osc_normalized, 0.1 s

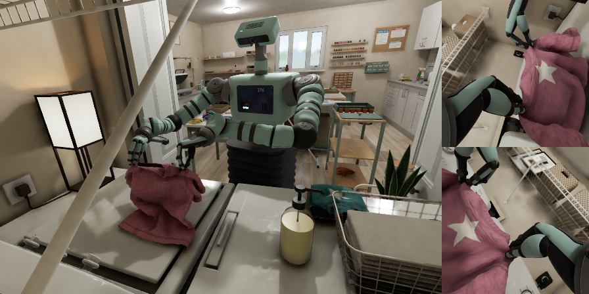R 655 -156 189, 64 22 -73, 55 54 64, 0, tips 14 35 106, 18 44 106, 3 40 106. L 593 6 180, 62 22 -75, -75 45 -49, 0, tips 13 -31 106, 19 -42 105, 3 -38 105. Base. Camera 1015 464 470, -76 -55 -35, -57 82 -6

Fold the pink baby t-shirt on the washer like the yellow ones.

[-0.044, -0.015, -0.042, 0.000, 0.000, 0.000, 1.00, 0.000, 0.000, 0.000, 0.000, 0.000, 0.000, 0.000, 0.000, 0.000, -0.045, -0.014, -0.050, 0.002, 0.000, 0.015, 1.00, 0.000, 0.000, 0.000, 0.000, 0.000, 0.000, 0.000, 0.000, 0.000, 0.000, 0.000, 0.000]
